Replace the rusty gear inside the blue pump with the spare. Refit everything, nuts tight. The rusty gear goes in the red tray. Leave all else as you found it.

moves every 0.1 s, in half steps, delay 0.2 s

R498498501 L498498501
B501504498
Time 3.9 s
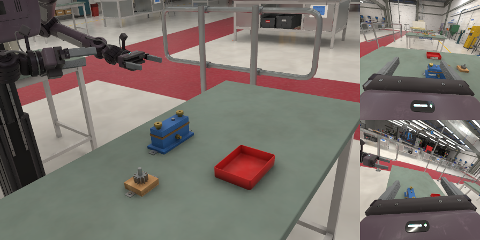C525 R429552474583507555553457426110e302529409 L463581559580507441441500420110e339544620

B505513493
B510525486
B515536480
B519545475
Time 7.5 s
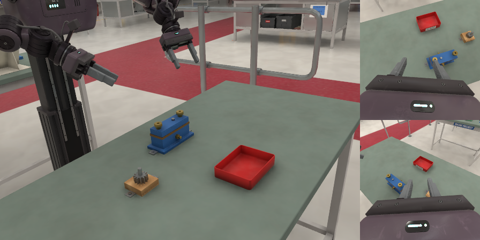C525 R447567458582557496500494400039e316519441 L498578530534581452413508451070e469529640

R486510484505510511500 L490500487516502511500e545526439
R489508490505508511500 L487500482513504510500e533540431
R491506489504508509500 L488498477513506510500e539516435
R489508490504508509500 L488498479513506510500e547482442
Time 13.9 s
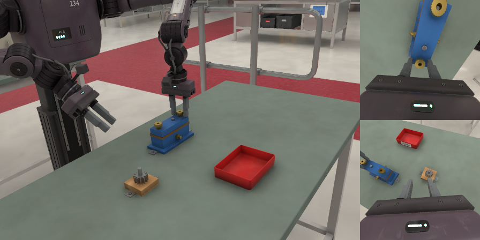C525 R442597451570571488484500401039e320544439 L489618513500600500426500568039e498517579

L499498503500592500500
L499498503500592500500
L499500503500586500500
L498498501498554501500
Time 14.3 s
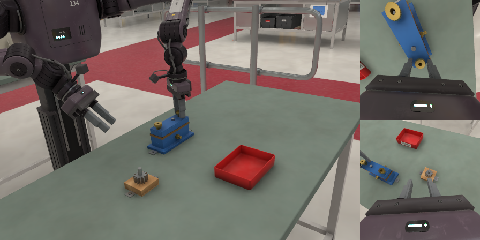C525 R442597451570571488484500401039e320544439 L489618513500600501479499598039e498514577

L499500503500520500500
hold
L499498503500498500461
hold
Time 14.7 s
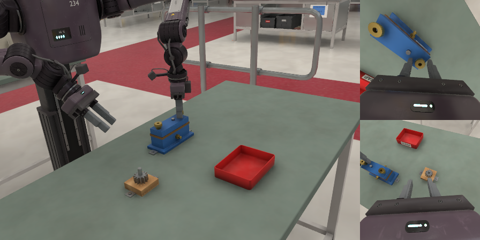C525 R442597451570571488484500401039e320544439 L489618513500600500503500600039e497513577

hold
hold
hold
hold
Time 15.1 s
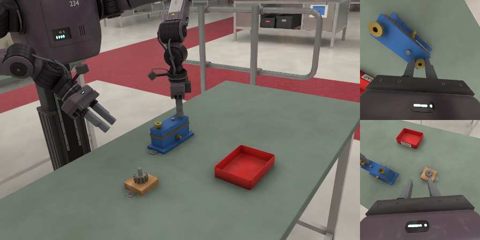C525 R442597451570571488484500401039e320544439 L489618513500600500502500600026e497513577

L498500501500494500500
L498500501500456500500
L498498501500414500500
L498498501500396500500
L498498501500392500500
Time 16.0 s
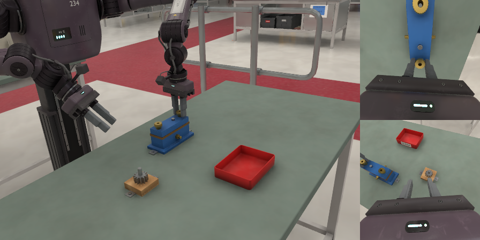C525 R442597451570571488484500401039e320544439 L489618513500600500414500552026e499520580

L498498501500392500500
L498498501500392500500
Re504500498 L498498501500392500500e500510496
Re504500498 L498498501500392500500e500494491
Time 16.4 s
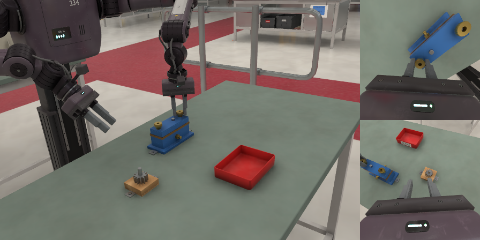C525 R442597451570571488484500401039e320544439 L489618513500600500404500473026e499523581

L498498501500392500500
L498500501500392500500e501506497
L498500501500392500500e499494494
L499500503500392500500
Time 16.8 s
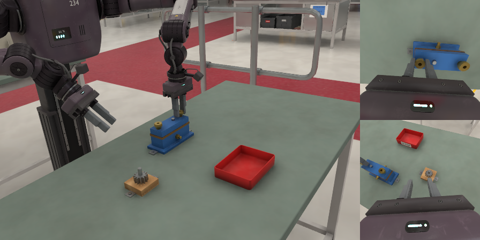C525 R442597451570571488484500401039e320543439 L489618513500600500454500411026e499524581

Re504502498 L499500503500392500500e500508496
Re504504498 L499500503500392500500e499498492
L499498503500392500500
L498498501500390500500e503506497
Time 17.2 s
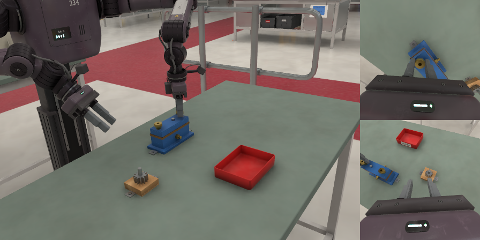C525 R442597451570571488484500401039e320543439 L489618513500600500533500406026e499523581

L498500501500390500500e499496494
L499500503500392500500
L499500503500392500500e501506497
Re504502500 L499500503500392500500e499494494
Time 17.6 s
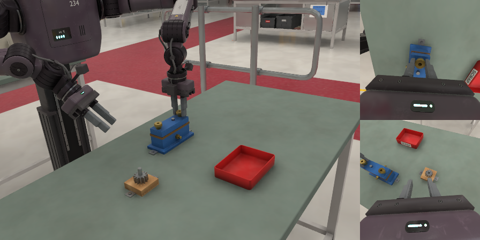C525 R442597451570571488484500401039e320544439 L489618513500600500595500470026e499524581

L499500503500392500500
L498500501500392500511e499510498
L498500501500392500500
L498500501500398500500
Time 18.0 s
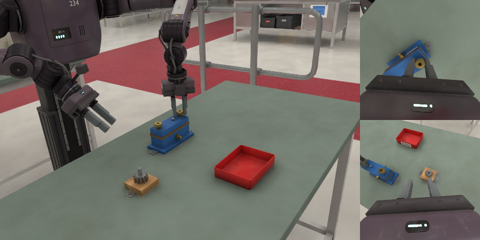C525 R442597451570571488484500401039e320544439 L489618513500600500592500540026e499524581

L499500503500438500500
L499498503500478500500
hold
hold
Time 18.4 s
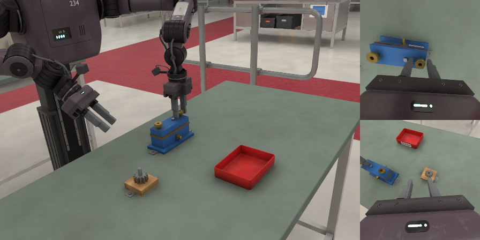C525 R442597451570571488484500401039e320544439 L489618513500600500554500584037e499527582

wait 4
L499498503
L497498503
hold
hold
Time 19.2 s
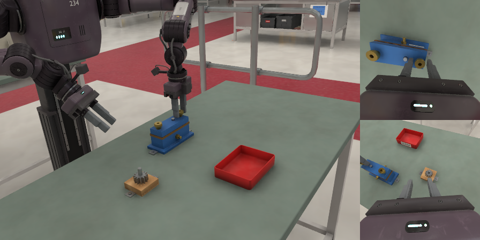C525 R442597451570571488484500401039e320544439 L489618513500600500554500584037e499526582

hold
L499498503500546500500e499486494
L499498503500592500500
L500498500500606500500
L498500501500608500500e500484491
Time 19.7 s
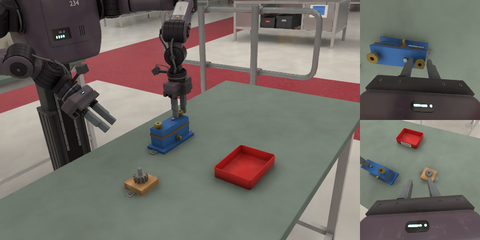C525 R442597451570571488484500401039e320544439 L489618513500600500572500569037e499524582

L498498501498608501500
L499498503500608500500
L499498503500608500500e499482492
L498498501500608500500
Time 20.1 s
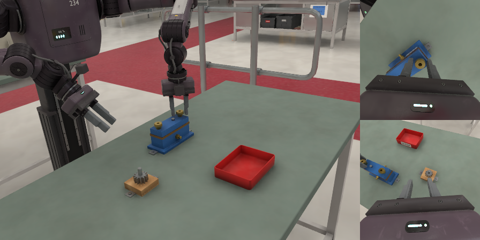C525 R442597451570571488484500401039e320543439 L489618513500600500600500495037e499521581

L499498503500608500500
L498498501500608500500e498480486
L499500503500608500500
L501500502498608501500
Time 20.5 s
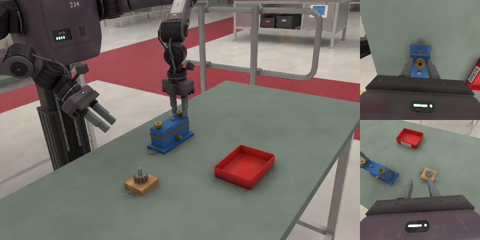C525 R442597451570571488484500401039e320543439 L489618513500600501556501417037e498517579

L499500503500608500500e496480491
L498498501500608500500
L498498501500606500500
L499498503500606500500e495478489
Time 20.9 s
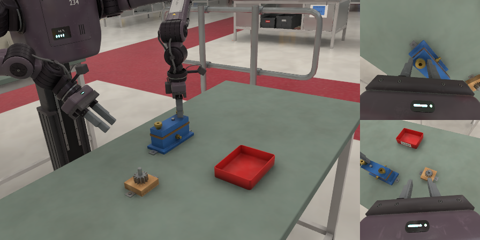C525 R442597451570571488484500401039e320544439 L489618513500600500487500401037e497513577

L499498503498608501500e498490495
L499498503498608501500
L499500503500608500500e500502496
L498498501500608500500
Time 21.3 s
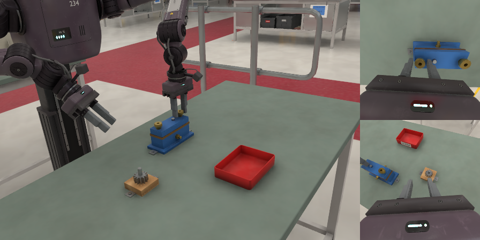C525 R442597451570571488484500401039e320544439 L489618513500600500414500449037e497510576

L499500503500608500500e499502494
L499498503500608500500e501508497
L499500503500608500500
L500498500498608501500e500500500
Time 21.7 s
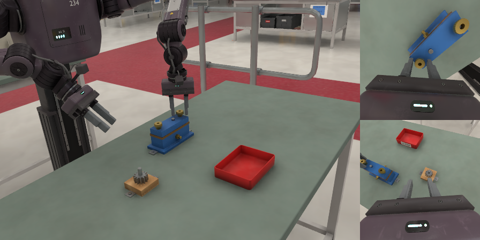C525 R442597451570571488484500401039e320543439 L489618513500600501402500519037e497510576

L498498501500608500500
L498500505500608500463
L499498503500608500500
L498498501500594500500
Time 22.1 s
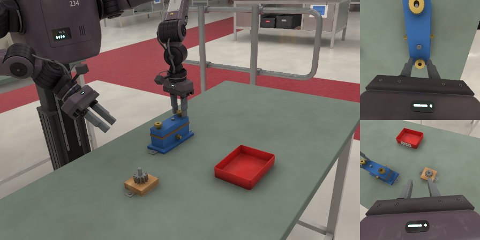C525 R442597451570571488484500401039e320544439 L489618513500600500447500585037e496508575

L498498501500518500500
L499498503500436500500
L499498503500398500500
L499498503500392500500
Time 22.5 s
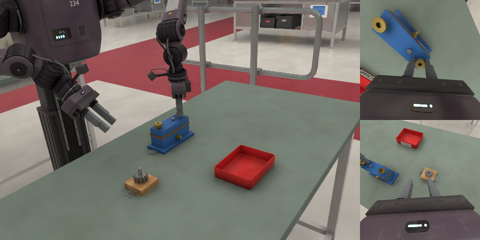C525 R442597451570571488484500401039e320544439 L489618513500600500479500598026e496508575

L499498503500390500500
L497498503500390500500
L497498503500392500500e503516501
L497498503500392500500
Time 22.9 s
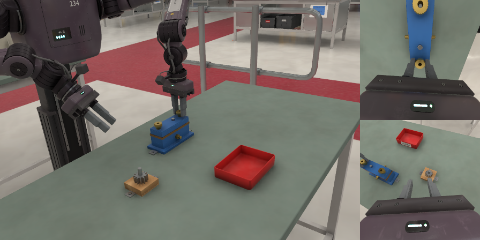C525 R442597451570571488484500401039e320544439 L489618513500600500414500552026e498513578

L497498503500392500500
L497498503500392500500
L497498503500392500500
L497498503500392500500e502516504
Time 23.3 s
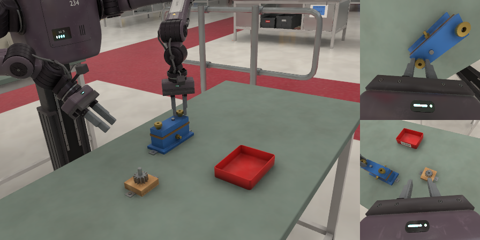C525 R442597451570571488484500401039e320543439 L489618513500600500407500463026e498517579

L497498503500392500500
L497498503500392500500
L497498503500392500500
L497498503500392500500e499512498
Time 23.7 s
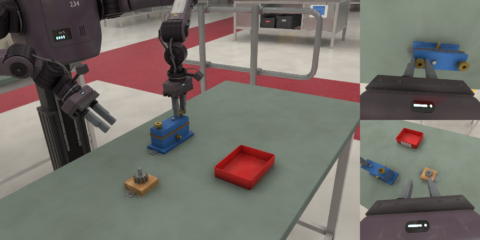C525 R442597451570571488484500401039e320544439 L489618513500600500464500407026e499521581

L497498503500394500500
L497498503502392499500e499498492
L497498503502392499500
Re506502499 L497498503500392500500e499500494
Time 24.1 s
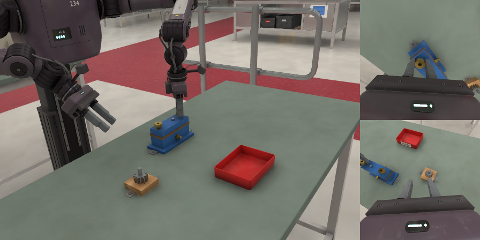C525 R442597451570571488484500401039e320543439 L489618513500600500533500406026e499523582

L497498503500392500500e499492494
L497498503500392500500
Re504500498 L497498503500392500500e499504494
Re503502497 L497498503500392500500e499494492
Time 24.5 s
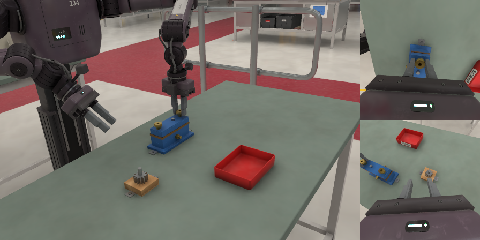C525 R442597451570571488483500401039e320543439 L489617513500600500592500460026e499523582

L497498503500392500500
L497498503500392500511
L499498503500392500500e501512497
L499498503500400500500
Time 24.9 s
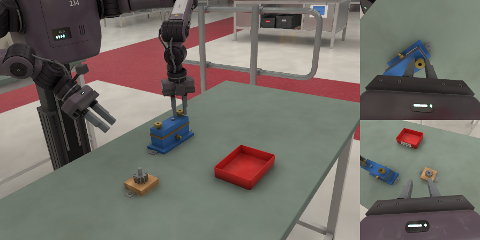C525 R442597451570571488484500401039e320543439 L489617513500600500592500540026e499524582

L499498503500438500500
L499498503500478500500
L499500503500496500500
hold
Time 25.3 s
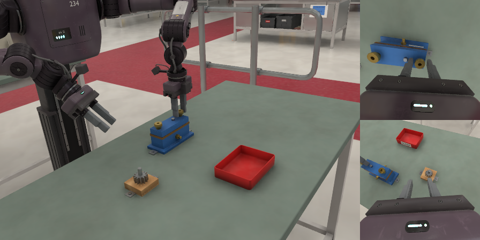C525 R442597451570571488484500401039e320543439 L489617513500600500554500584037e499526582

hold
L498498501
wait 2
L498498501500546500500
L498498501500592500500e502482490
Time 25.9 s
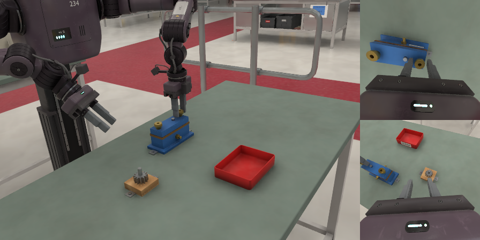C525 R442597451570571488484500401039e320543439 L489617513500600500554500584037e499526582

L499498503500606500500
L499498503500608500500
L499500503500608500500
L499500503500608500500e499482494
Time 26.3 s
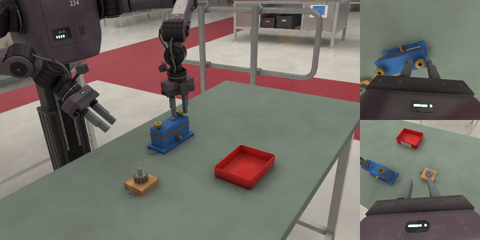C525 R442597451570571488483500401039e320543439 L489617513500600500594500535037e499523581

L499498503500608500500
L498498501500608500500
L500498500500608500500e498480486
L499498503500608500500
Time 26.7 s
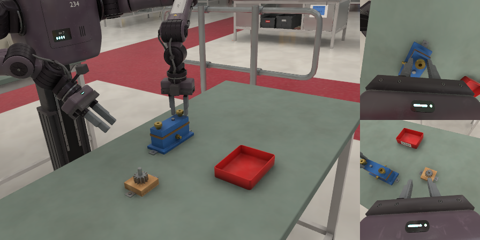C525 R442597451570571488484500401039e320544439 L489617513500600500590500456037e498519580

L499498503500608500500
L499500503500608500500
L498498501500608500500e496476491
L498498501500608500500
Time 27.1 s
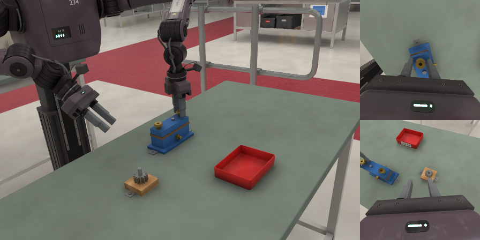C525 R442597451570571488483500401039e320543439 L489617513500600500519500402037e498515578

L498498501500608500500
L499498503500608500500
L499500503500608500500
L499500503501608502500e499494492
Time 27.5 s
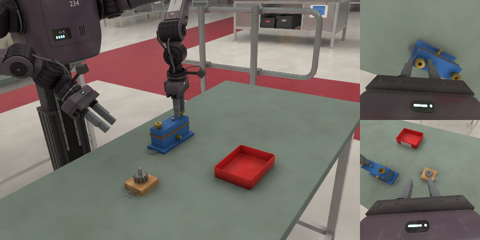C525 R442597451570571488484500401039e320543439 L489617513500600500441501419037e497511577

L499498503501608502500
L499498503498608501500e500502500
L498498501498608501500
L499500503500608500500e502508499
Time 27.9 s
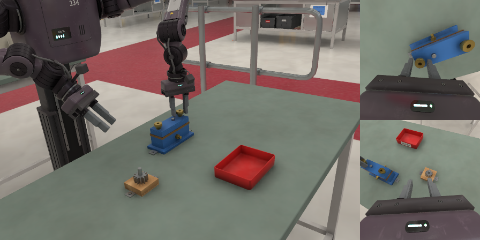C525 R442597451570571488483500401039e320543439 L489617513500600500401500489037e497509576

L499498503500608500500
L499500503500606500500e501506497
L500498500500608500500
L499500503500608500463
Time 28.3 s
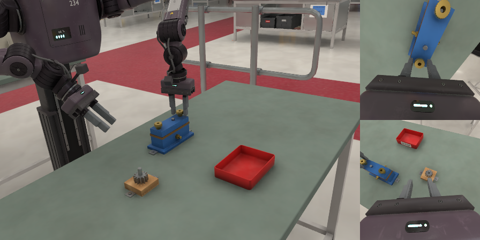C525 R442597451570571488484500401039e320543439 L489617513500600500424500565037e497510576

L498498501498608501500
L497498503500592500500
L499498503500518500500
L499498503500436500500
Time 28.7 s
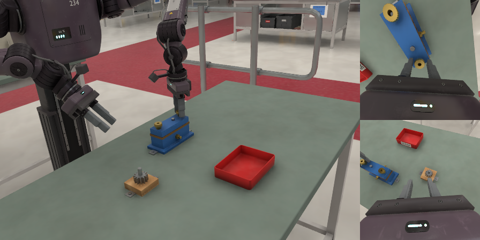C525 R442597451570571488484500401039e320543439 L489617513500600500483500599031e496506575

L499498503500398500500
L499498503500392500500
L499498503500392500500
L497498503500392500500e503518501
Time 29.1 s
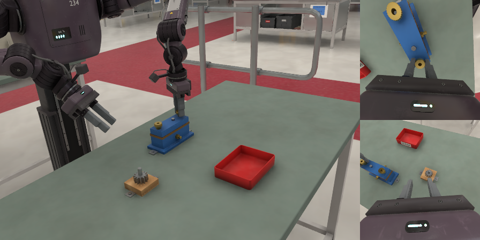C525 R442597451570571488484500401039e320543439 L489617513500600500434500575025e497511577

L497498503500390500500
L498498505500392500500
L498498505500392500500
L497498503500392500500
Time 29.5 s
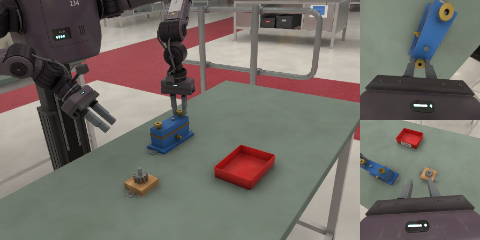C525 R442597451570571488484500401039e320543439 L489617513500600500400500503025e498515579

L497498503500392500500e501516497
L497498503500392500500
L497498503500392500500
L497498503500392500500
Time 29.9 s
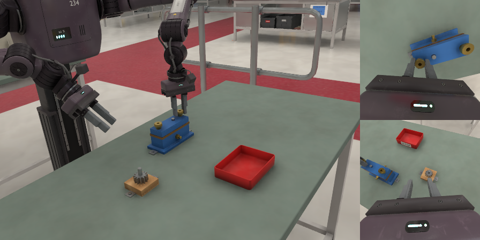C525 R442597451570571488483500401039e320542439 L489617513500600500429500429025e499519580

L497498503500392500500
L497498503500392500500e500512500
L497498503500392500500e498500496
L497498503500392500500e500494496
